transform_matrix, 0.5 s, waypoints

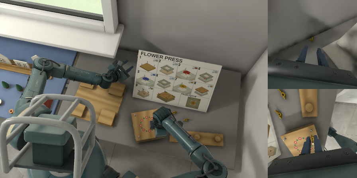R 401 -143 87, -1 0 -100, -76 -65 1, 12. L 622 195 68, 88 0 -47, -18 -93 -33, 32. Base. Camera 24 -275 1358, 35 25 -90, 59 -81 0
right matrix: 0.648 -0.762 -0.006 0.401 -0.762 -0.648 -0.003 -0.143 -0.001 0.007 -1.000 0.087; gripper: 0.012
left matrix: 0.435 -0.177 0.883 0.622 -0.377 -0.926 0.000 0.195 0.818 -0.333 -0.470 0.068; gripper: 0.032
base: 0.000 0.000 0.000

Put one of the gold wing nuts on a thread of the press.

right matrix: 0.654 -0.756 -0.007 0.400 -0.756 -0.654 -0.003 -0.144 -0.002 0.008 -1.000 0.083; gripper: 0.009
left matrix: 0.438 -0.142 0.888 0.680 -0.253 -0.967 -0.030 0.202 0.863 -0.211 -0.459 0.047
